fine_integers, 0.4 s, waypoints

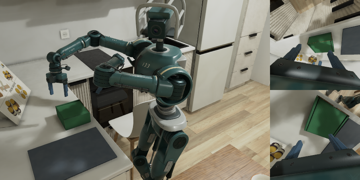R 560 -197 171, 4 17 -99, -80 60 7, 90. L 326 -172 187, 52 -19 -83, 33 94 -1, 90. Base. Camera 474 1030 839, -25 -83 -49, -96 29 0
55969,-19747,17109,-13394,27097,1985,9002,32568,-17222,18676,4310,25266,-1444,9034,0,0,0

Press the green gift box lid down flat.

done
